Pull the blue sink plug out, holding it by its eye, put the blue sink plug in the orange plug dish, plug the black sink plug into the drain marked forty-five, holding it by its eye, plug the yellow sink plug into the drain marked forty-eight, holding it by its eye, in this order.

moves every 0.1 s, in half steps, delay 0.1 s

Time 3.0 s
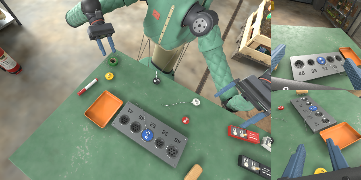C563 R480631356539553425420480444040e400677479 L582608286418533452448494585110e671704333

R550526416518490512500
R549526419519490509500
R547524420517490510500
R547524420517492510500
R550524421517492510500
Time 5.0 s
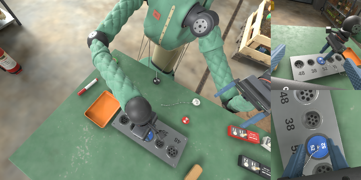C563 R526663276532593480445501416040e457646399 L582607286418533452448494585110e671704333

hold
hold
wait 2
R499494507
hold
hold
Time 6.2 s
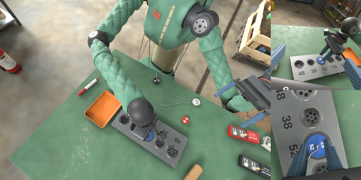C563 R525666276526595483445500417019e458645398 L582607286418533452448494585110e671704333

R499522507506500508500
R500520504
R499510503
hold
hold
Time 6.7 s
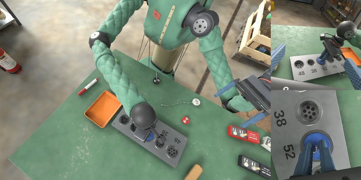C563 R525672277522597486445500416014e460645397 L582608286418533452448494585110e671704333

R502496504498500501486
R502498504
R499498503500500500500
hold
hold
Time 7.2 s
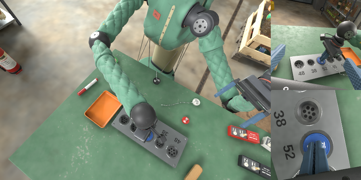C563 R525672277522597486445500416001e460645397 L582608286418533452448494585110e671704333

R500500504
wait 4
R502488504
R500476504
R500460504500506500500
R497450503500512500500e517484490
R491430509500520500500
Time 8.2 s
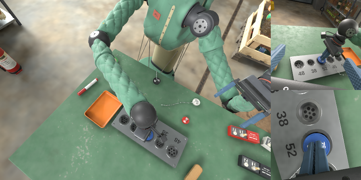C563 R524668277521597485444500417001e460643397 L582608286418533452448494585110e671704333

R479414516500526500500
R461408526500532500500
R448418536500532500500
R434432543500532500500
R425446549500532500500
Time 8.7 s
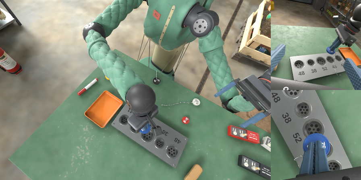C563 R515646283516597480423500436001e450632402 L582607286418533452448494585110e671704333

R417458555500534500500e446498535
R416468557500534500500
R414474558500532500500
R414474558500532500500
R412474559502532499500
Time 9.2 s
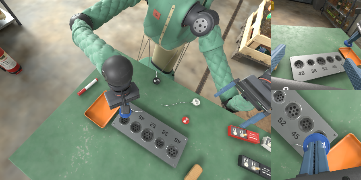C563 R493637297509596475407499463001e432631416 L582608286418533452448494585110e670704334

R416476557502532499500
R428480550500528500500
R442482541500522500500e469486534
R458486530501516502500e477474528
R474490520501510502500e489476514
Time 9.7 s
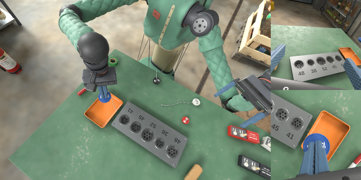C563 R474632309504596474401500486001e421629427 L582607286418533452448494585110e671704333

R488490512e497486503
Re503500497
hold
hold
hold
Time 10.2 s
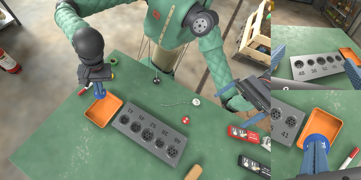C563 R471631311502597474400499490001e418625431 L582608286418533452448494585110e670704333

hold
hold
hold
hold
hold
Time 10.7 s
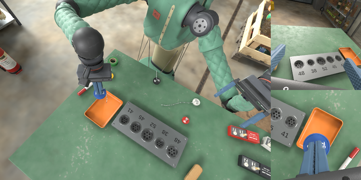C563 R471631311502597474400499490001e418625431 L582607286418533452448494585110e670704333

hold
hold
hold
hold
R498512501
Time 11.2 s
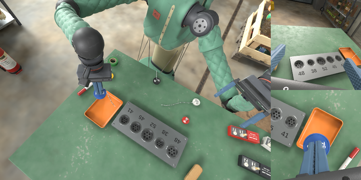C563 R471631311502597474400499490001e418625431 L582607286418533452448494585110e670704333

R495532498
R491556495499500498500
R490574493
R490590491
R489592490
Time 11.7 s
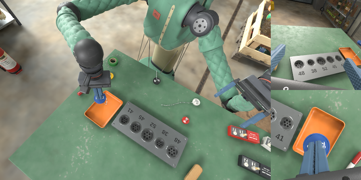C563 R469643309502597474400500490001e417632432 L582607286418533452448494585110e670704333

R489588490
R491580491
R491564495
R491544495
R491530495
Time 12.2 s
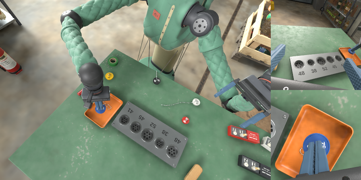C563 R466667306503597474400500490001e416645434 L582608286418533452448494585110e670704333

R493524494
R493518494
R494516496
R496508500
hold
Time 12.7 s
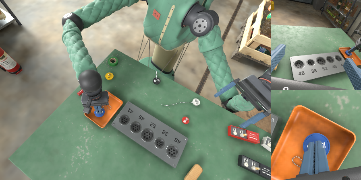C563 R464674304502597474400500490001e417647433 L582608286418533452448494585110e670704333

hold
hold
R501500502500500500515
hold
hold
hold
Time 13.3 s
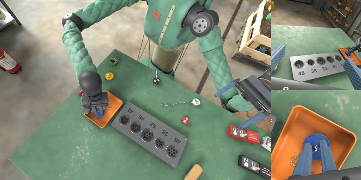C563 R464674304502597474400500490016e417647433 L582608286418533452448494585110e670704333

R501486502
R501470502
R508448507
R518430516497498499500
R541432528496498500524
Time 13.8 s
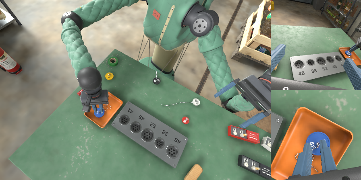C563 R466665305503596473401500490016e417643433 L582608286418533452448494585110e670704333

R565454543496498500500
R580478552497498499500
R584490556497498497500e502518499
R587496557495498498500e505520496
R587498557496496500500e507518492
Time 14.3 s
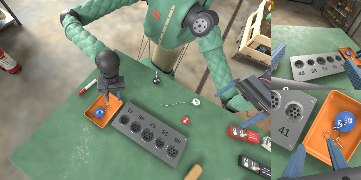C563 R487659318504595469401500488040e416643434 L582608286418533452448494585110e671704333

R590496558497496499500
R587498557497498499500
R587496557497498499500
R590496558497498499500
R587498557497498499500
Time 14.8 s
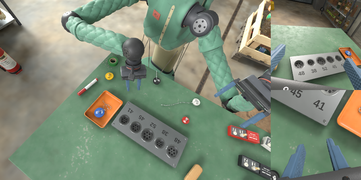C563 R511659333505594466401500486040e418644431 L582607286418533452448494585110e671704333

R585498558497496499500
R587502557497496499500
R587508557497498497500
R578520553497498499500
R565532543
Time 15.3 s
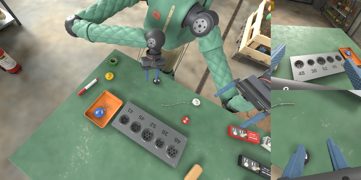C563 R534661348506593463401500483040e424646424 L582607286418533452448494585110e671704333

R548534533
R530530524
R515518513499500498500
R505506506
hold
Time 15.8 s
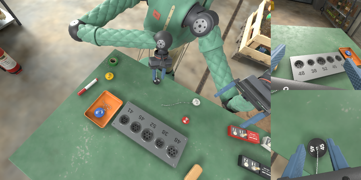C563 R542668352507593463401500483040e427649422 L582607286418533452448494585110e671704333

hold
hold
R501498502
hold
R501498502
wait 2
R500504504507500501474
R501512508514500502500
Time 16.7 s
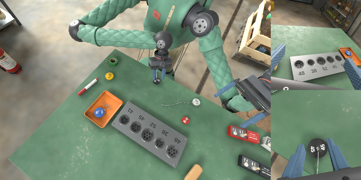C563 R542669352506594465401500483040e428650421 L582607286418533452448494585110e671704333

R501516508515502504500
R500520509514502502500
R501520506509500500500
R500518504
R500510504
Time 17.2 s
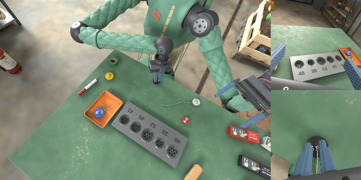C563 R542674353505597475401501484014e429651420 L582608286418533452448494585110e671704333

hold
R501498502
R501498502500500500486
hold
hold
hold
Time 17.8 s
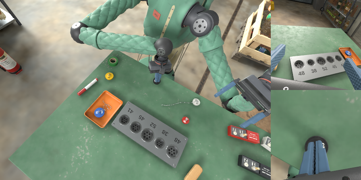C563 R542675353505597475401501484002e429652420 L582607286418533452448494585110e671704333

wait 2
R501482502
R500462500
R495438494
R489426481500502500500e508466488
R478438455e511474486
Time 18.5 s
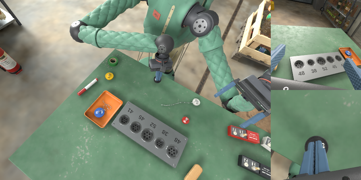C563 R542668353505597475401501484002e430647419 L582608286418533452448494585110e671704333

R466462430
R458484416498502501500
R457496414498502501500
R459502413498502501500
R458502411498502501500
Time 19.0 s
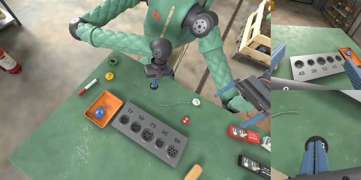C563 R533660334504597475401500485001e431642417 L582608286418533452448494585110e671704333

R458504411498502501500
R458506411498502501500
R458508411498502501500
R460510415498502501500
R462510420
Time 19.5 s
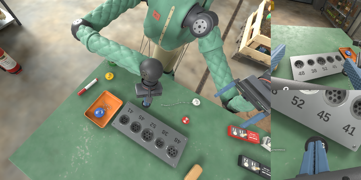C563 R520662307503597475401500487001e438640411 L582608286418533452448494585110e671704333

R468510433497502499500
R477506453
R485502472
R492500488
hold
